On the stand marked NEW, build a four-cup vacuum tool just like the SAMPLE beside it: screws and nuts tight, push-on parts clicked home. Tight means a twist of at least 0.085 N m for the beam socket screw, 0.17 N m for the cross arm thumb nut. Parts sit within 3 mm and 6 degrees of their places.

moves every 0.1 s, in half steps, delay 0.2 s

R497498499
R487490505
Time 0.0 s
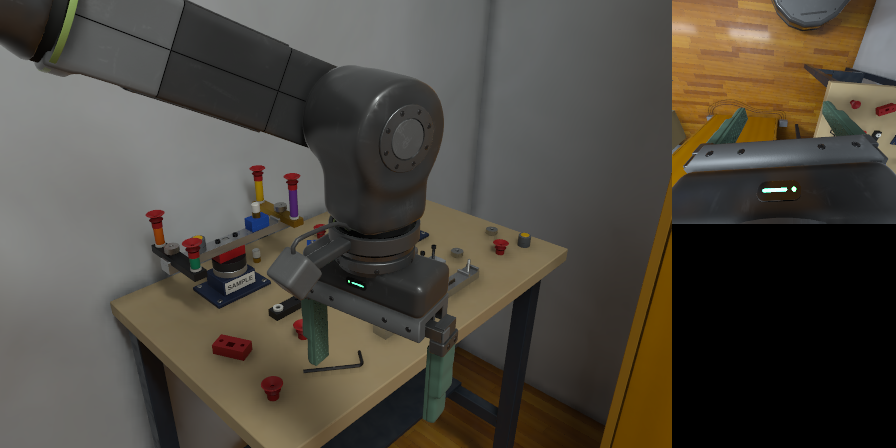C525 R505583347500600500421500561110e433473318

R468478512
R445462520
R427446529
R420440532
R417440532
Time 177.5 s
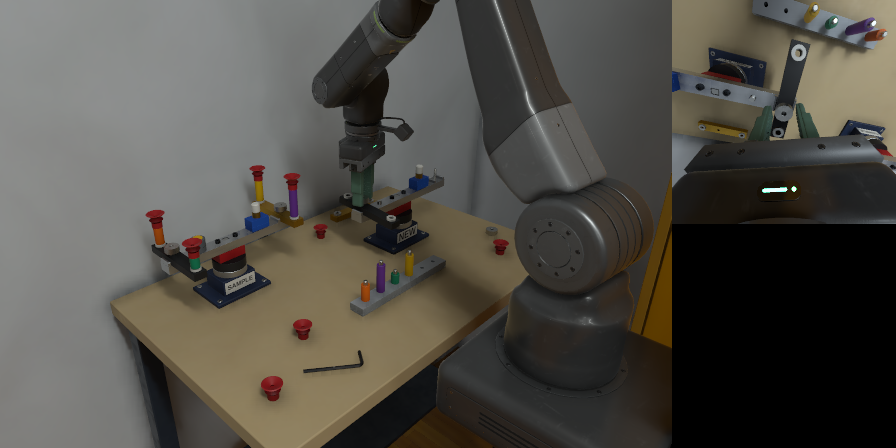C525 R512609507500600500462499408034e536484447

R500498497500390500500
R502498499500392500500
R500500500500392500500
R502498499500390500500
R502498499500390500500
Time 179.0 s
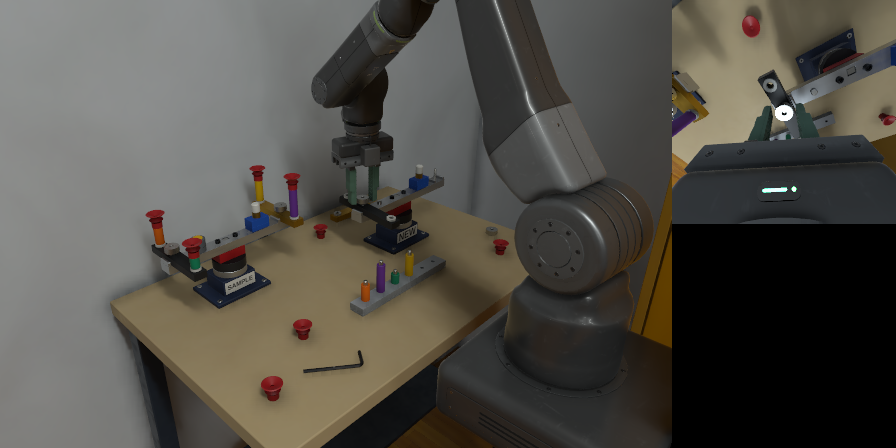C525 R512609507500600500593500537034e536484447

hold
hold
R500498497500546500500
R500500497500592500500
R500500497500608500500
R500498497500610500500
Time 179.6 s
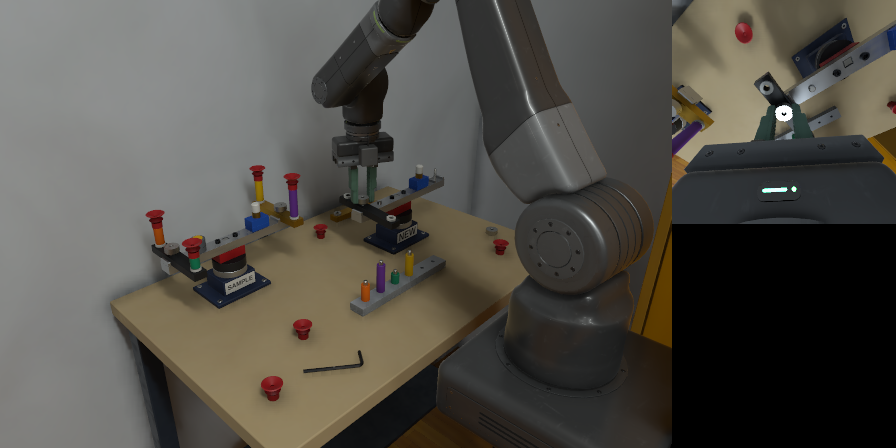C525 R512609507500600500599500515022e536484447

R500498497500610500500
R500500497500610500500
R500500497500610500500
R500500497500610500500
R500498497500610500500
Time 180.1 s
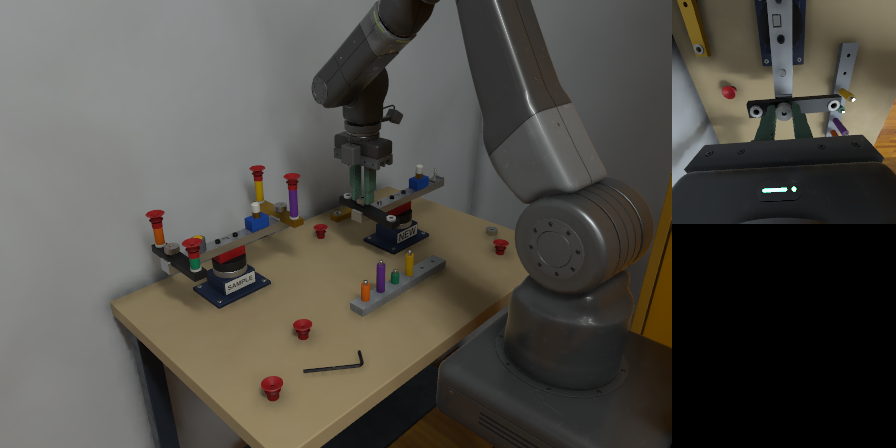C525 R512609507500600500564500423022e536484447

R499498498500608500500
R499498498500608500500
R499500498500610500500
R499500498500610500500
R499500498500610500500
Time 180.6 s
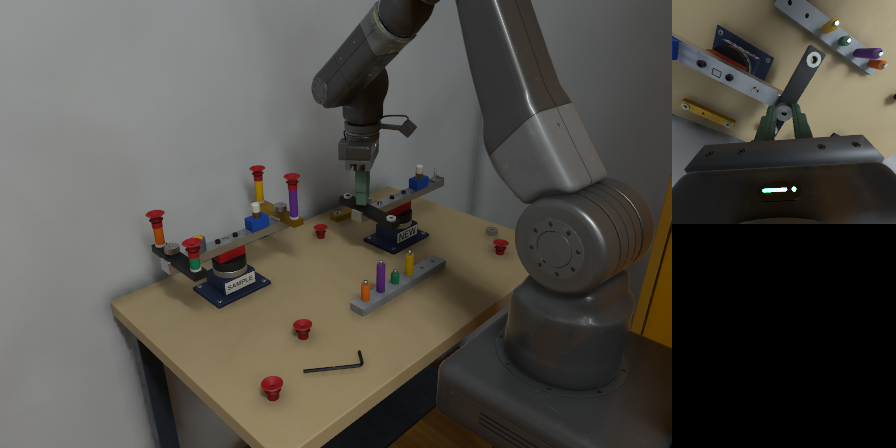C525 R512609507500600500467500405022e536484447

R499500498500610500500
R499498498500610500500
R499498498500610500500
R499500498500610500500
R500500497500608500500
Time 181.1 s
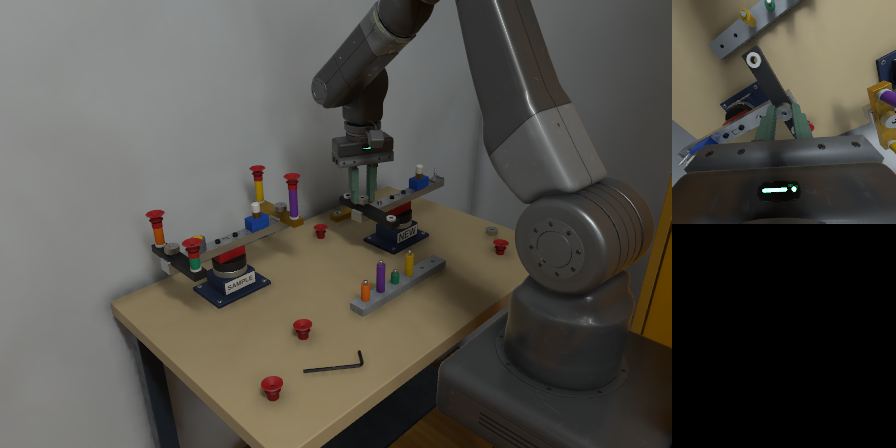C525 R512609507500600500402500480022e536484447

R500500497500608500500
R500500497500610500500
R500498497500610500500
R500498497500610500500
R500500497500610500500
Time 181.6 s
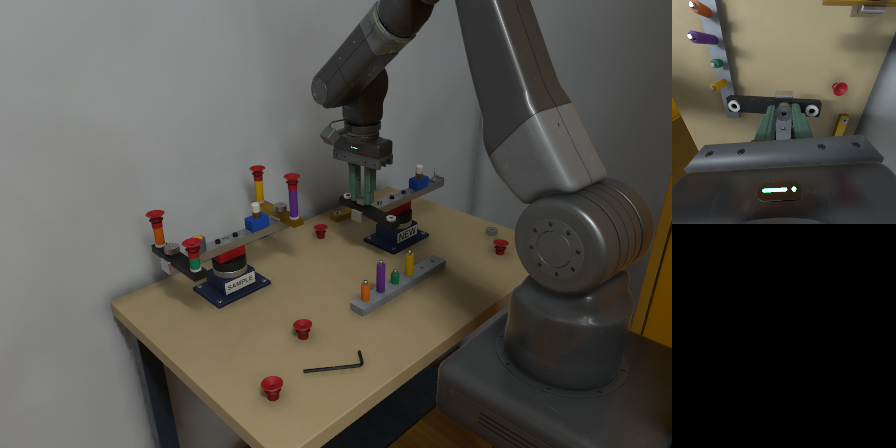C525 R512609507500600500432500573022e536484447

R500500497500610500500
R500500497500610500500
R500500497500610500500
R500498497500602500512
R500498497500564500500
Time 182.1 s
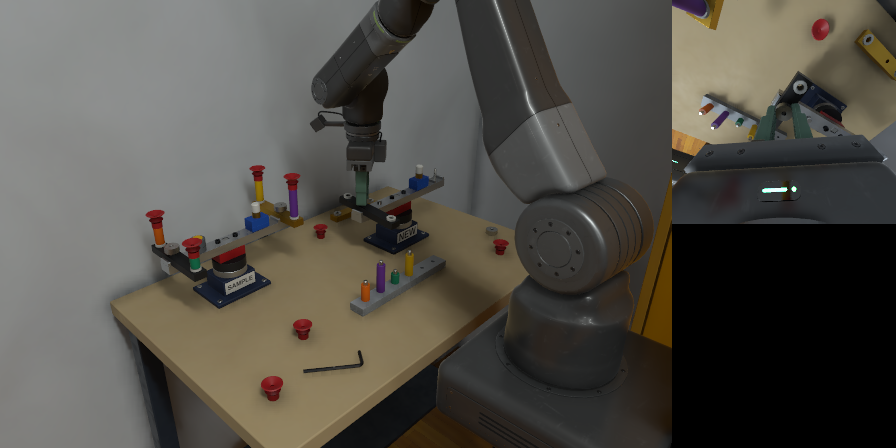C525 R512609507500600500528500596022e536484447

hold
hold
R502500499500492500500
R502500499500454500500
R502498499500414500500
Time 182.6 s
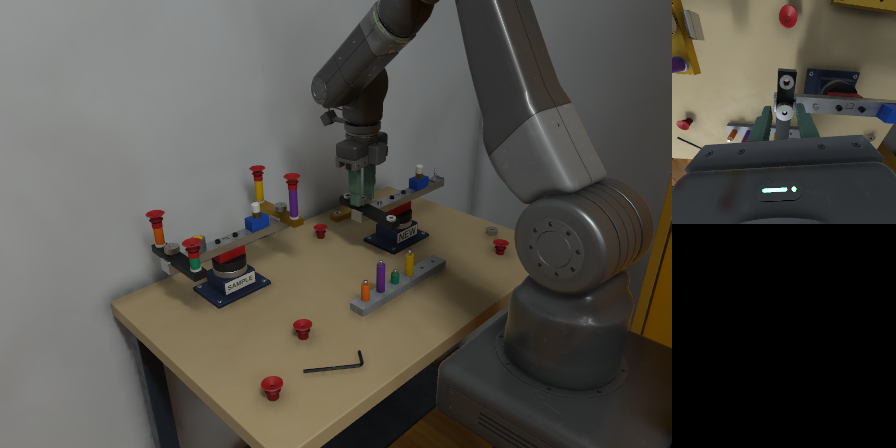C525 R511609506500600500561500579034e536484447

R502498499500394500500
R500498500500390500500
R499500498500390500500
R500500497500392500500
R503498498500392500500
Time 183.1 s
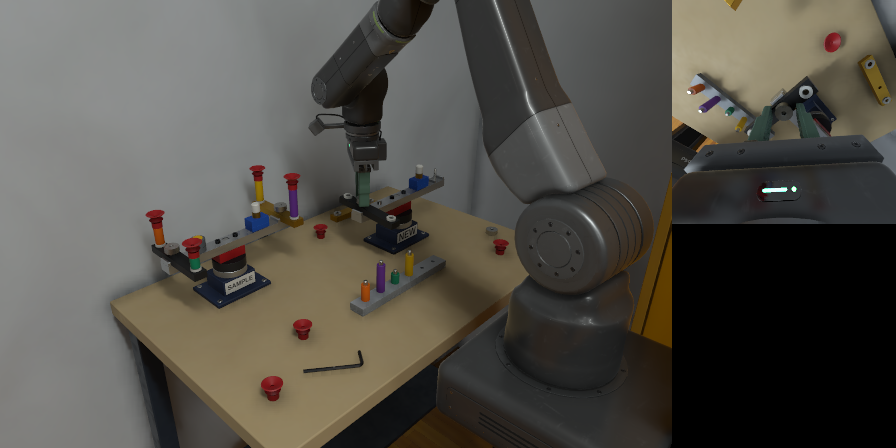C525 R511609507500600500482500598034e536484447

R502498499500390500500
R502498499500390500500
R500498497500390500500
R500498497500390500500
R500500497500390500500
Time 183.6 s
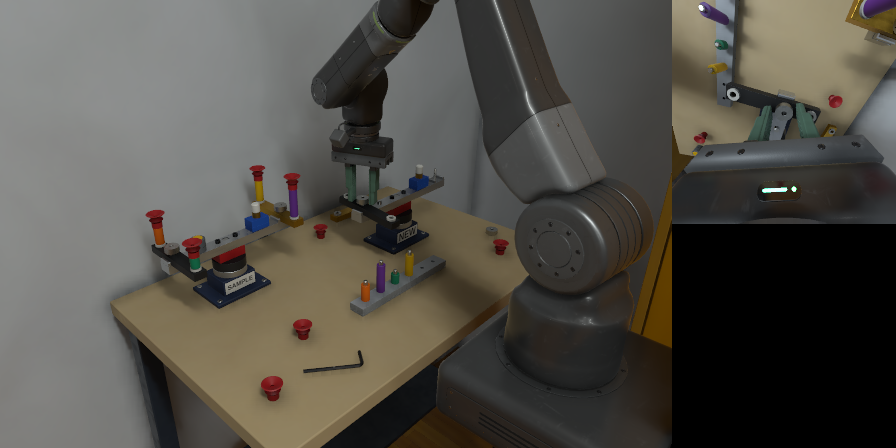C525 R512609507500600500407500536034e536484447

R500500500500392500500
R502498499500392500500
R502498499500390500500
R502498499500390500500
R502498499500390500500
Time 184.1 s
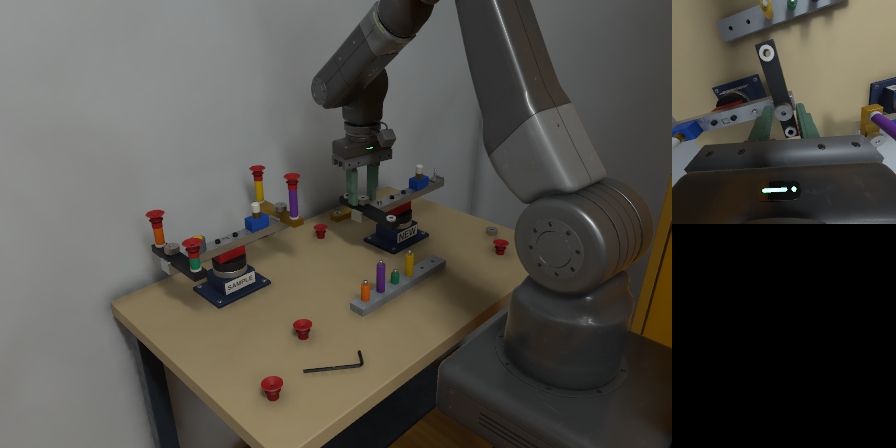C525 R512609507500600500421500438034e536484447

R500500497500390500500
R500500497500390500500
R500498497500392500500
R502498499500392500500
R502498499500390500500
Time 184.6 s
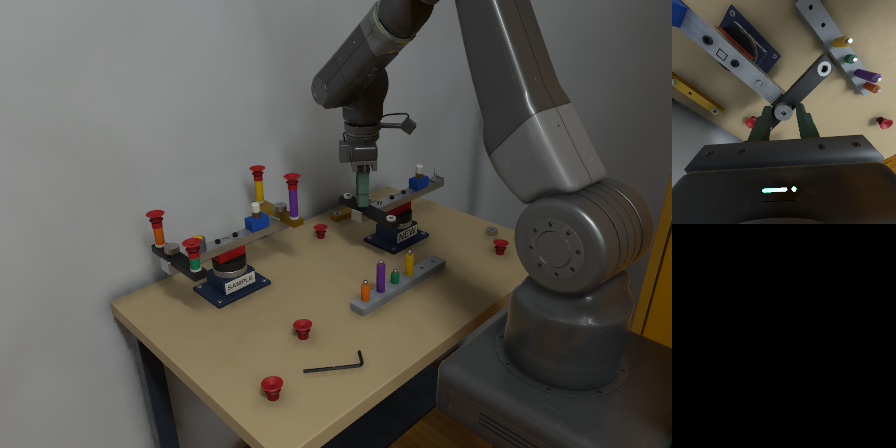C525 R512609506500600500513500401034e536484447

R500498500500390500500
R499498498501390502500
R500500497501390502500
R503500498500390500500
R502498499500392500500
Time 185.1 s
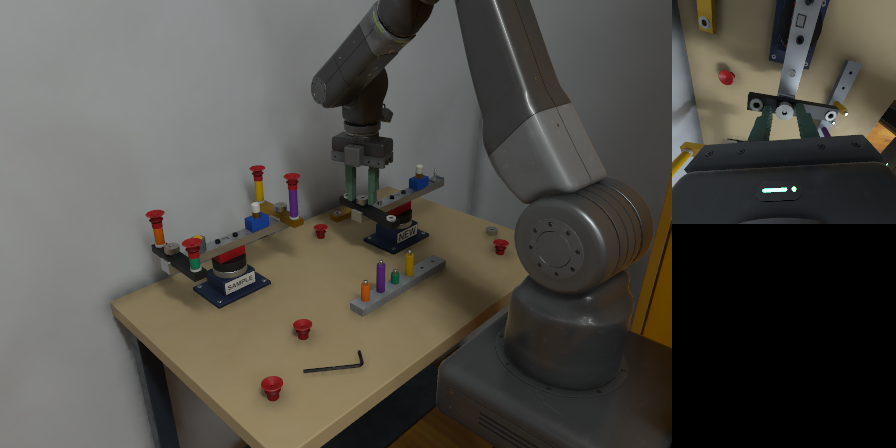C525 R511609507500600500591500460034e536484447

R500498500500398500500
R500498497500436500500
R500500497501478502500
hold
R502498499500500500466
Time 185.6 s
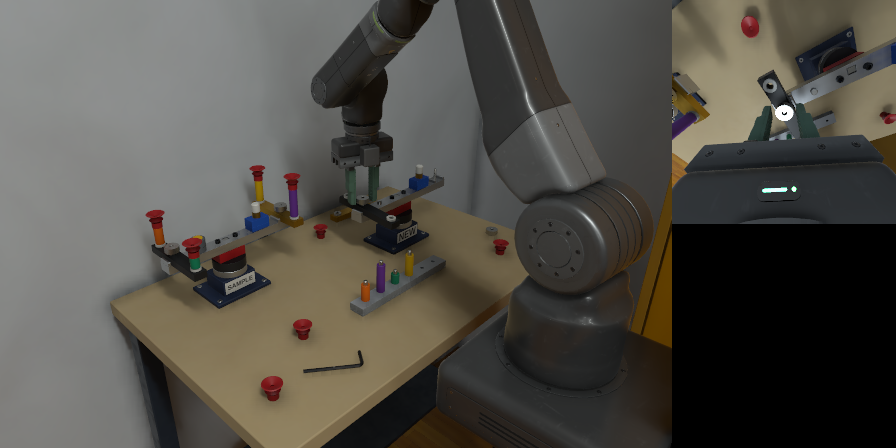C525 R511609506500600500593500537034e536484447

hold
hold
hold
hold
hold
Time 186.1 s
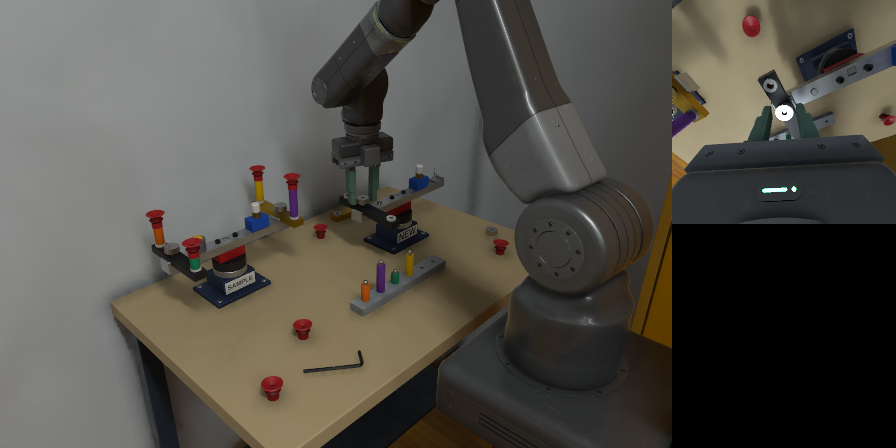C525 R512609507500600500593500537028e536484447

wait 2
R500500497500546500500
R500500497500592500500
R500500497500608500500
R500500497500608500500
R500500497500610500500
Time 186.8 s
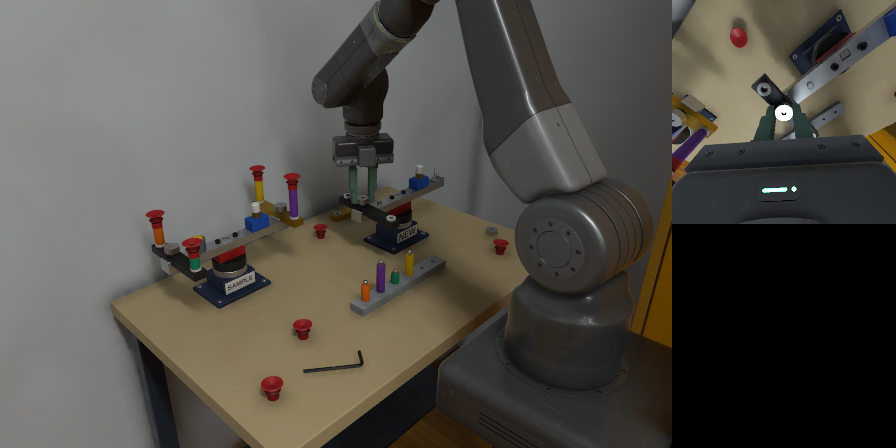C525 R512609507500600500600500505024e536484447

R500500497500610500500
R500500497500610500500
R500500497500610500500
R500500497500610500500
R500500497500610500500
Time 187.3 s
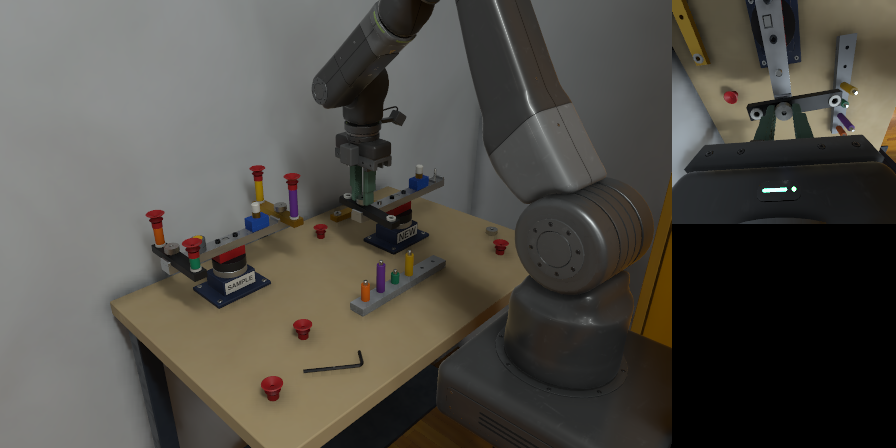C525 R512609507500600500556500417024e536484447

R500500497500610500500
R500500497500608500500
R500500497500608500500
R500500497500610500500
R500500497500610500500
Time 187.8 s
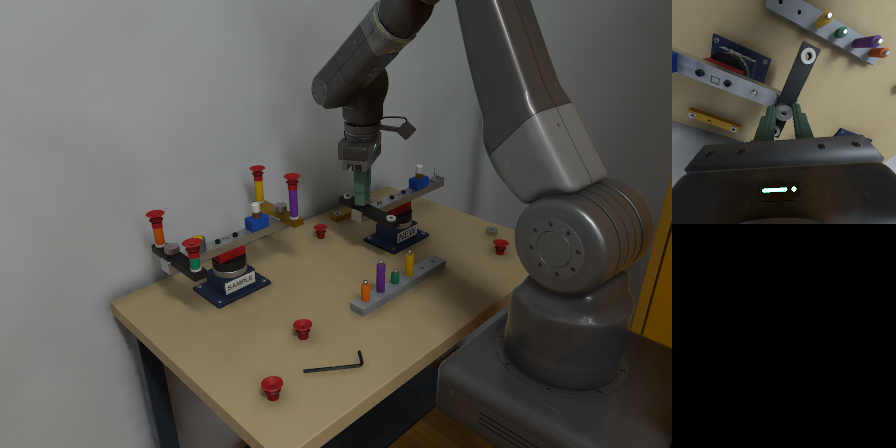C525 R512609507500600500458500409024e536484447

R500500497500610500500
R500500497500610500500
R500500497500610500500
R500500497500610500500
R500500497500610500500
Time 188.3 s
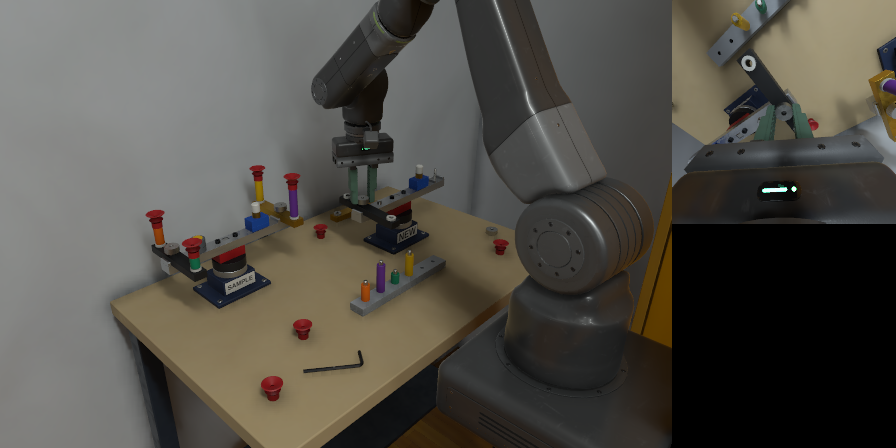C525 R512609507500600500401500489024e536484447

R500500497500610500500
R500500497500610500500
R500500497500610500500
R500500497500608500500
R500500497500608500500
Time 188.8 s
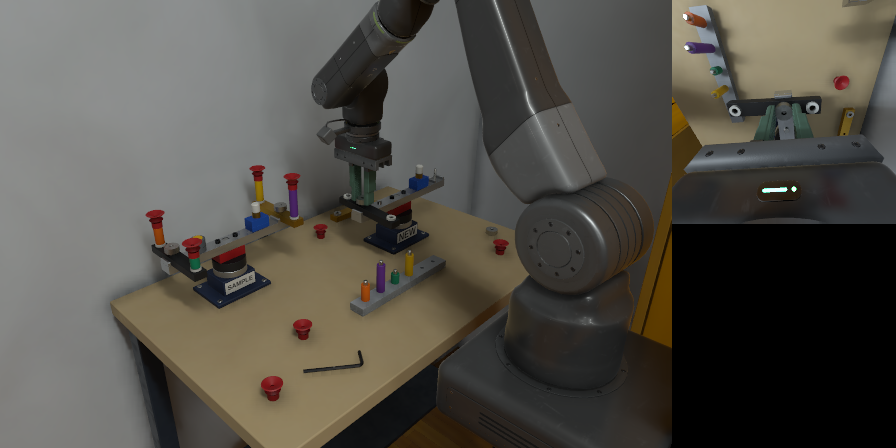C525 R512610507500600500440500580024e536484447

R500500497500610500500
R500500497500610500500
R500500497500602500510
R500498497500564500500
R500498497500524500500
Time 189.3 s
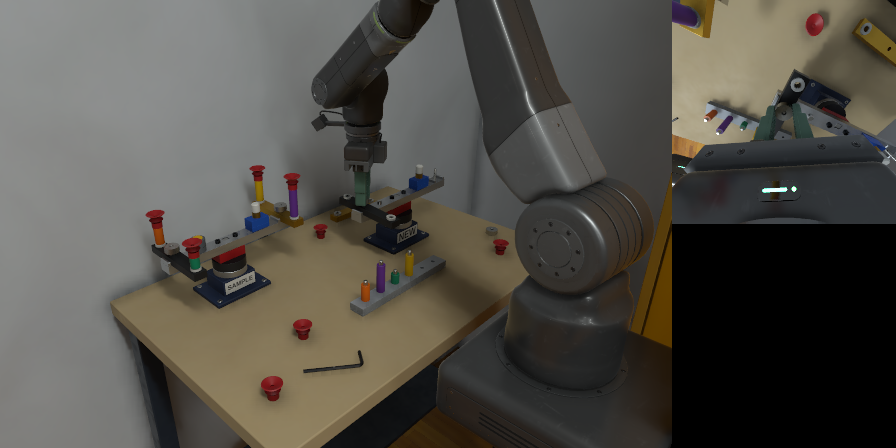C525 R512610507500600500537500593024e536484447

hold
hold
hold
R500500500500492500500
R500500500500454500500
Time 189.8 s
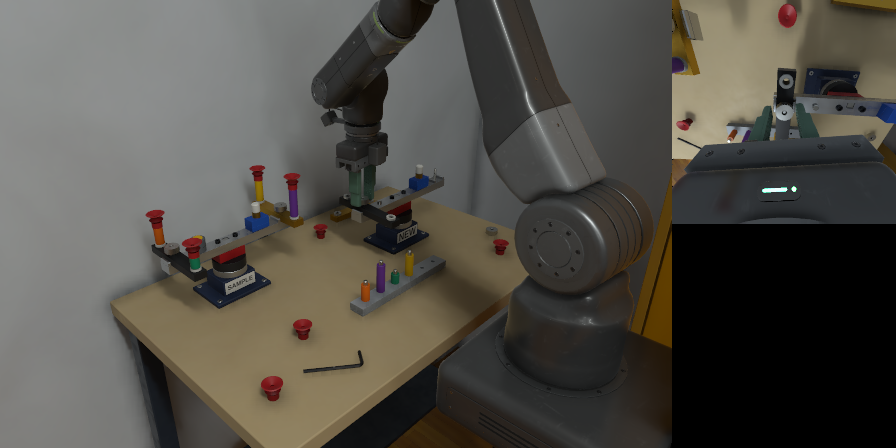C525 R512610506500600500562500578034e536484447

R502498499500412500500
R500498497501394502500
R500498497501392502500
R502498499500390500500
R502498499500390500500
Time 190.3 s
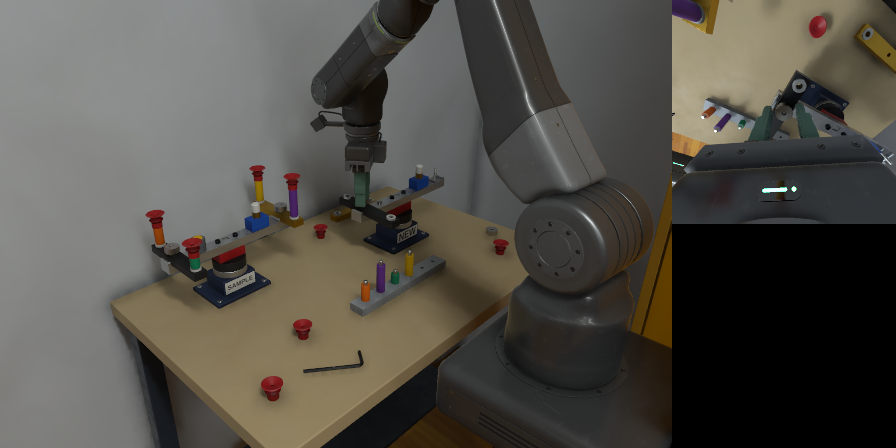C525 R511610507500600500513500599034e536484447

R502500499500390500500
R502500499500390500500
R500500497500392500500
R500498497500392500500
R500498497500390500500
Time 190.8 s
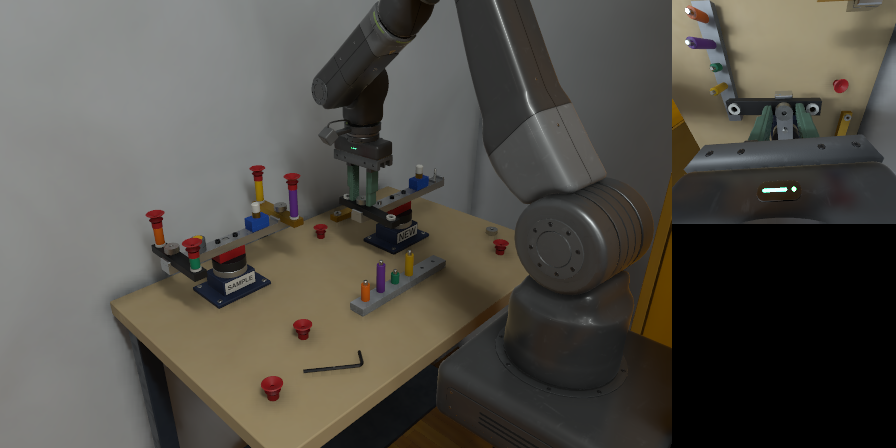C525 R512610507500600500421500562034e536484447

R502498499500390500500
R502498499500390500500
R502498499500390500500
R500500500500390500500
R500500500500392500500
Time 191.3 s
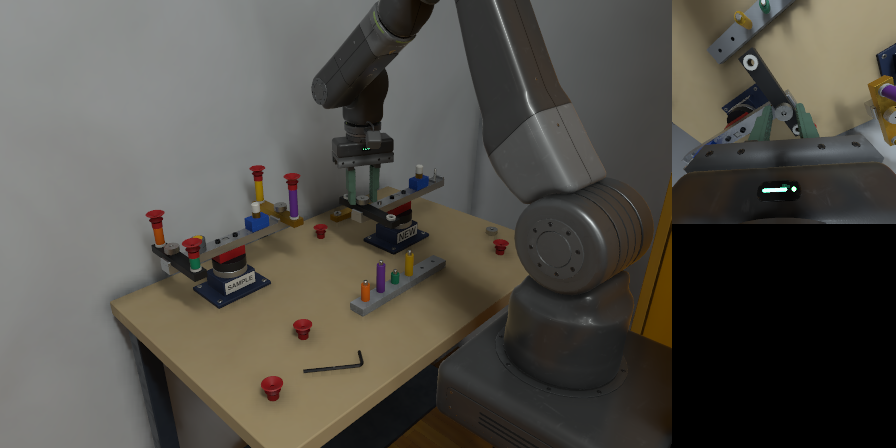C525 R512610506500600500406500465034e536484447

R500498497500392500500
R500498497501390502500
R500498497501390502500
R502498499500390500500
R502498499502390499500
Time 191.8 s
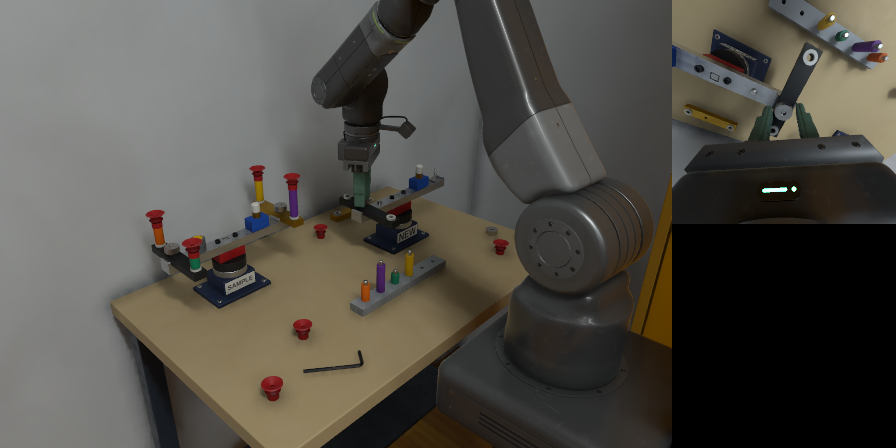C525 R511610507500600500482500402034e536484447

R502500499500390500500
R500500497500392500500
R502500499500392500500
R500498497501390502500
R502498499501390502500
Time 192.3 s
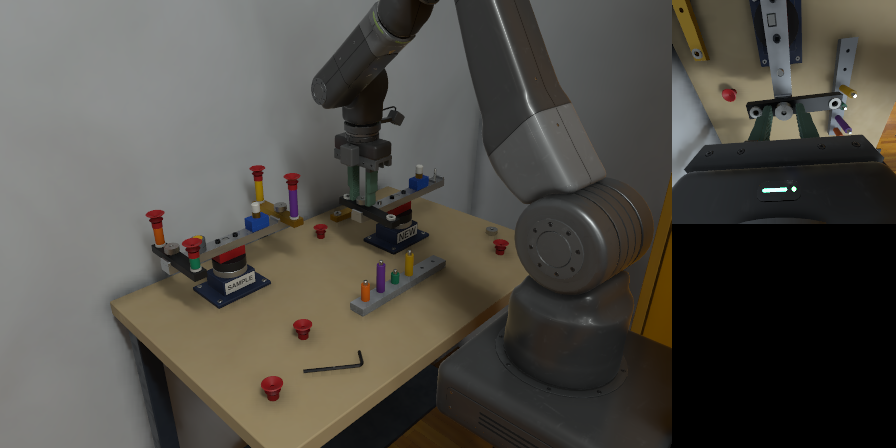C525 R512610507500600500575500433034e536484447

R502498499500390500500
R502498499500398500500
R499498498500436500500
hold
hold
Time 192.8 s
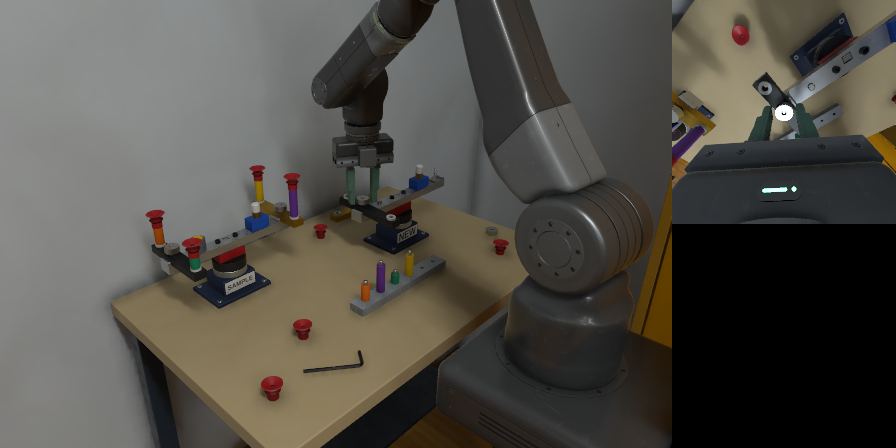C525 R512610507500600500596500528034e536484447

R502500499500500500467
hold
hold
hold
R500498497
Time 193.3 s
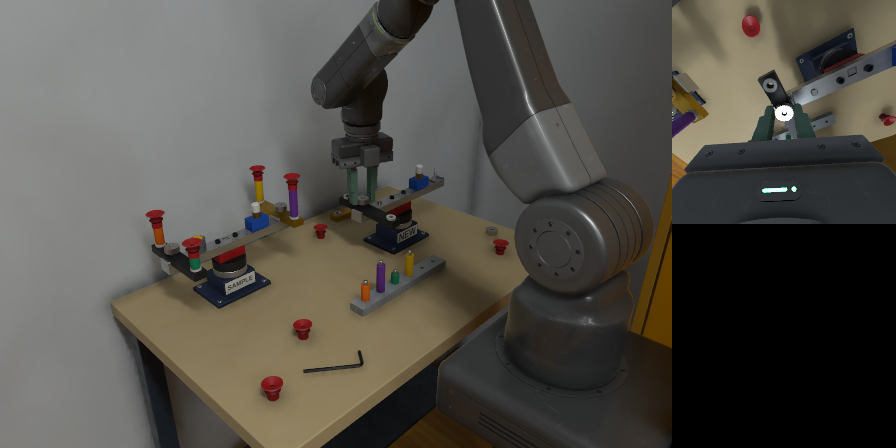C525 R512610507500600500593500537024e536484447

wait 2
R500498497501546502500
R500498497501592502500
R500498497500608500500
R500498497500608500500
R500498497500610500500
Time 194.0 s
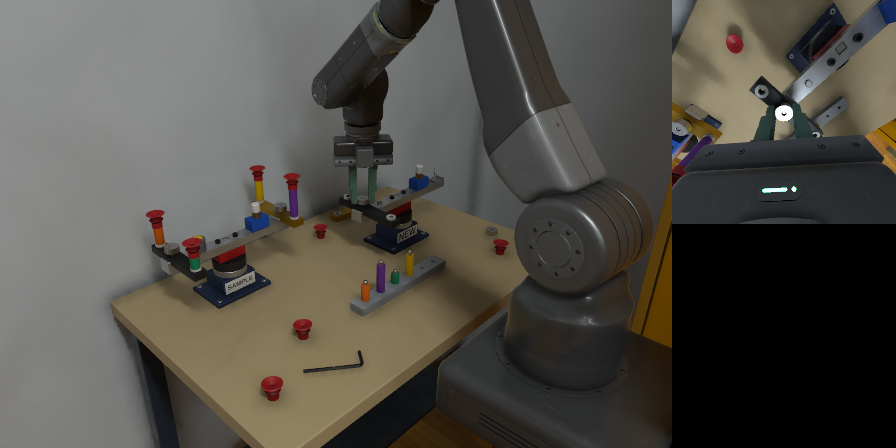C525 R512610507500600500600500495024e536484447

R500498497500610500500
R500498497500610500500
R500498497500610500500
R500498497500610500500
R500498497500610500500
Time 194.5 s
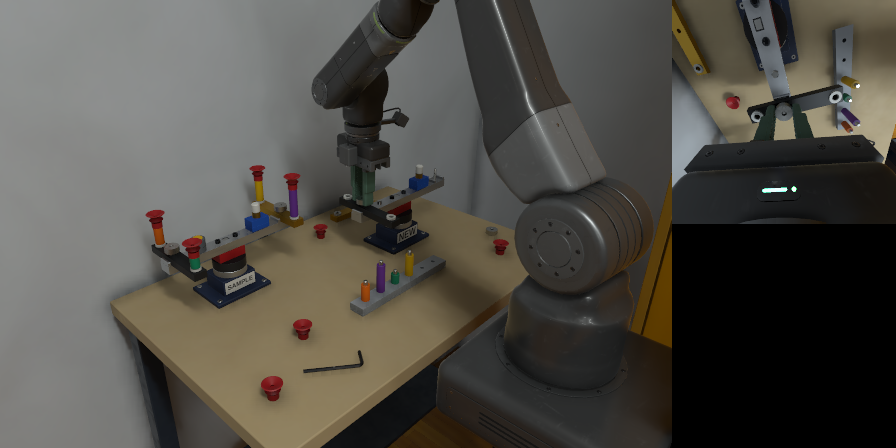C525 R512610507500600500547500412024e536484447

R500498497500610500500
R500498497500610500500
R500498497500608500500
R499498498500608500500
R499498498500610500500
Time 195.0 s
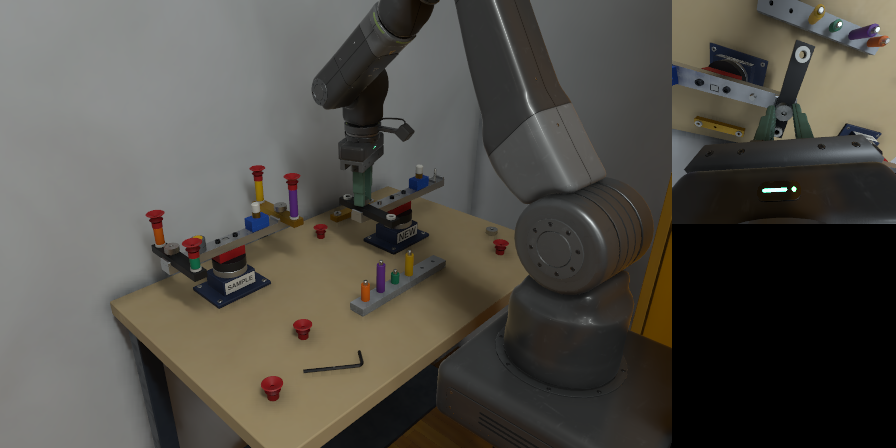C525 R512610507500600500448500414024e536484447

R500498497500610500500
R500498497500610500500
R500498497500610500500
R500498497500610500500
R500498497500610500500
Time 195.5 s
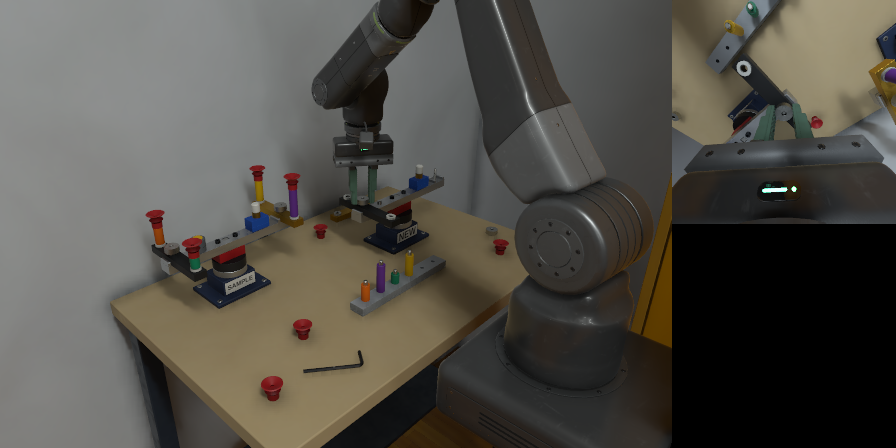C525 R512610507500600500400500500024e536484447

R500498497500610500500
R500498497500610500500
R500498497500608500500
R500498497500608500500
R500498497500610500500
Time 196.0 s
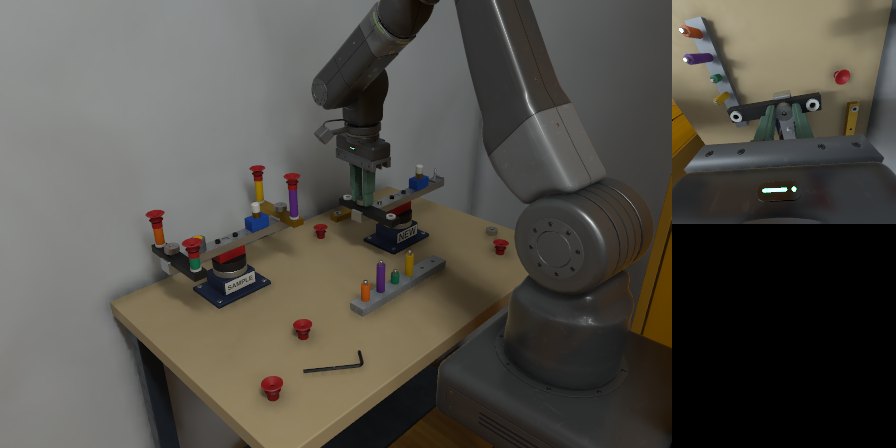C525 R512610507500600500448500586024e536484447

R500498497500610500500
R500498497500610500500
R500498497500602500510
R500498497500564500500
R500498497500524500500
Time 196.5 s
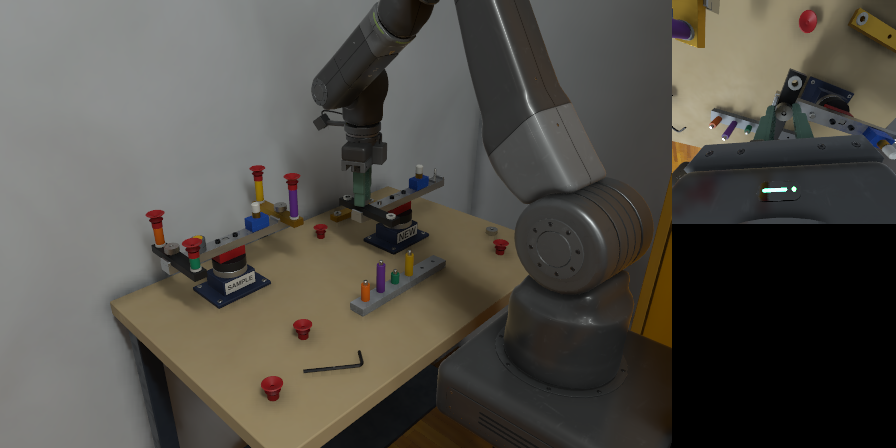C525 R512610507500600500546500589024e536484447

hold
hold
hold
R502500499500492500500
R502500499500454500500
R502498499500412500500
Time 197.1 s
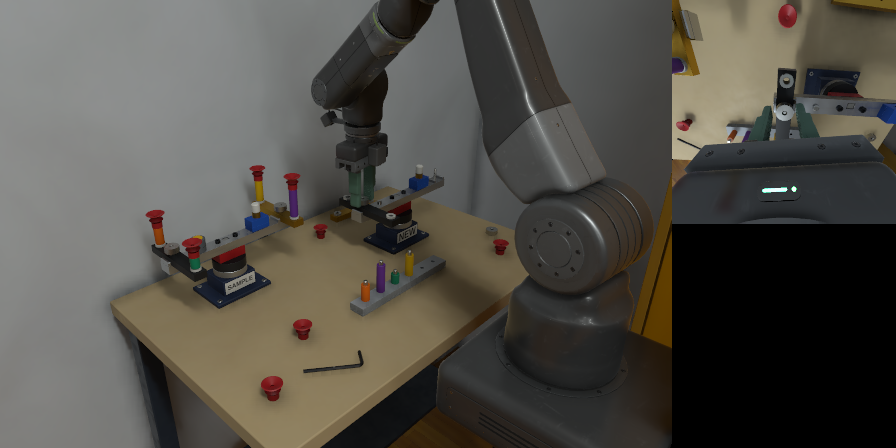C525 R512610506500600500562500578034e536484447

R502498499500394500500
R500498497500392500500
R499498498500390500500
R500498500500390500500
R502500499500390500500
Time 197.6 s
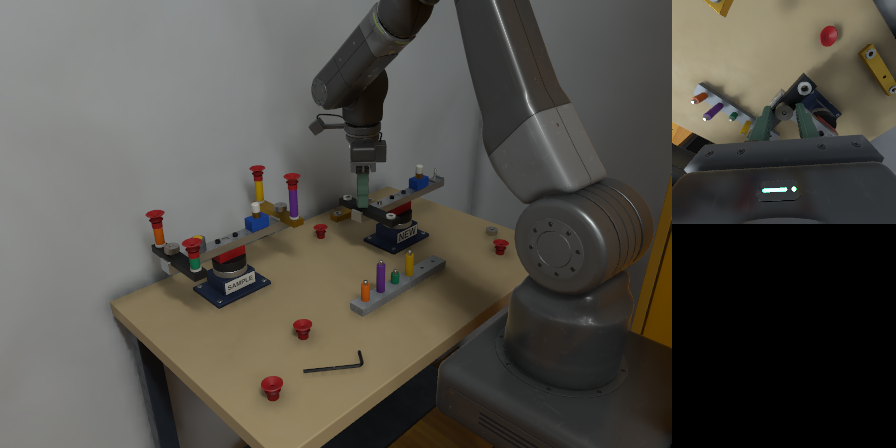C525 R512610506500600500493500600034e536484447

R502500499500390500500
R500498497500390500500
R500498497500392500500
R502498499500392500500
R502498499500390500500
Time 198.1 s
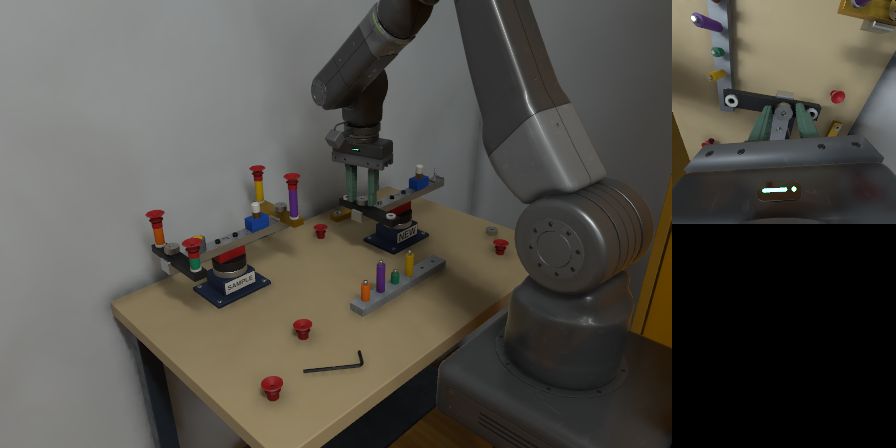C525 R511610507500600500411500545034e536484447

R502498499500390500500
R500498497500390500500
R500500497500390500500
R500500497500390500500
R502498499500392500500
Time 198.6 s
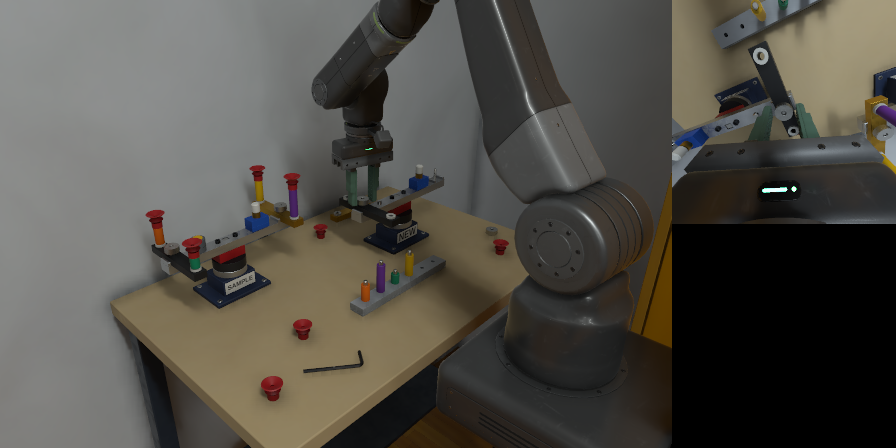C525 R512610507500600500415500447034e536484447

R502498499500392500500
R502498499500390500500
R502498499500390500500
R502498499500390500500
R500500497501390502500
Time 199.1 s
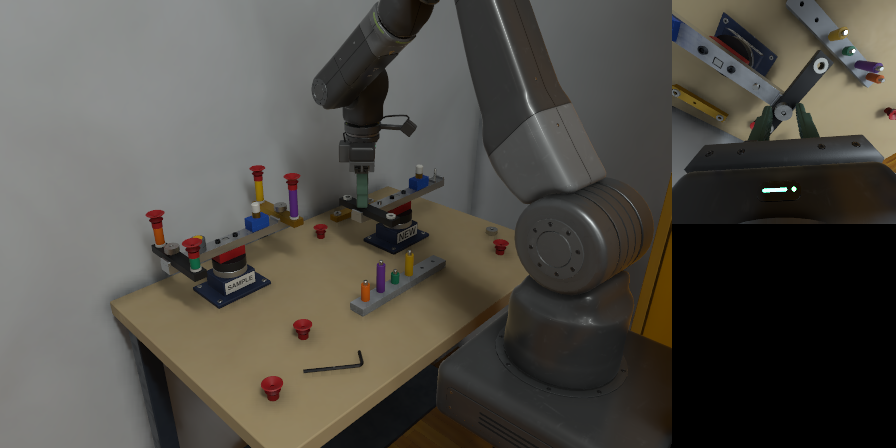C525 R512610507500600500502500400034e536484447

R499500498501390502500
R502498499502392499500
R502498499502392499500
R500498497500390500500
R500498497500390500500
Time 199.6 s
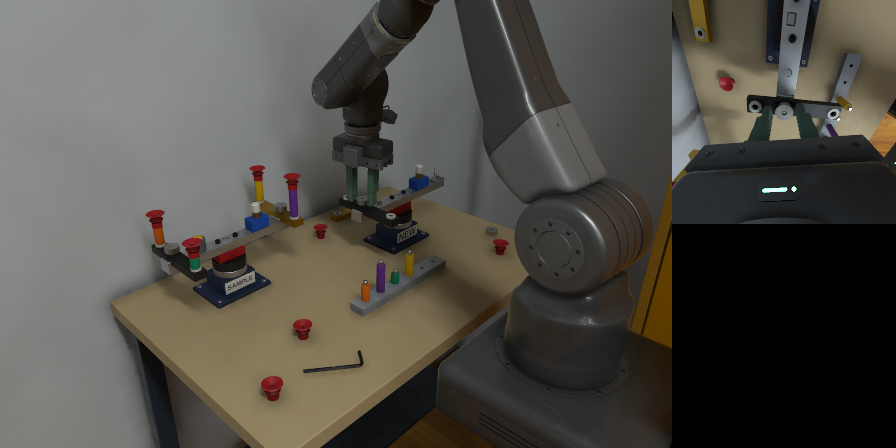C525 R512610507500600500587500450034e536484447

R502500499500398500500
R502500499500436500500
hold
hold
R500498497500500500466
